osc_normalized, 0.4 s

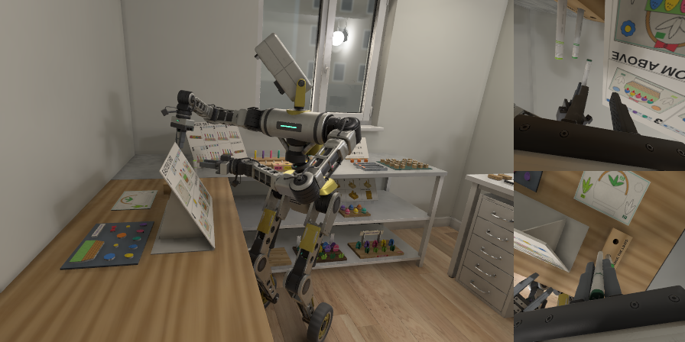R 328 -429 237, 19 -4 -98, -6 -100 3, 12. L 307 -286 177, 39 -92 0, 92 39 0, 34. Base. Camera 1081 583 495, -76 -58 -29, -61 79 4

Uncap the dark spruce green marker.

[-0.095, 0.494, 0.294, -0.002, 0.014, 0.402, 1.00, 0.000, 0.000, 0.000, 0.000, 0.000, 0.000, 0.37, 0.000, 0.000, 0.000]
